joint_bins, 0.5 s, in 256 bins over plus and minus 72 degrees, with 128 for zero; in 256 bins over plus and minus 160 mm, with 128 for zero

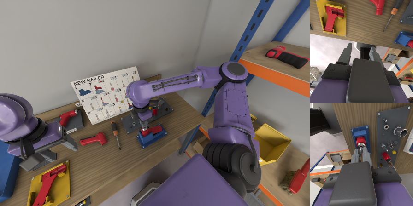R joints 120 54 71 128 -42 -101 14, 385 -162 175, 1 0 -100, 100 -4 1, 13. L joints 142 43 59 119 -26 -98 90, 399 142 252, 2 1 -100, -6 -100 -1, 56. Torso joints 705. Base. Head -34 46. Camera 117 -46 622, 57 -39 -72, -57 -82 0

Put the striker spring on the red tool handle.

124 128 129 129 124 129 129 26 128 128 128 128 128 128 128 151 127 128 128 128 128 128
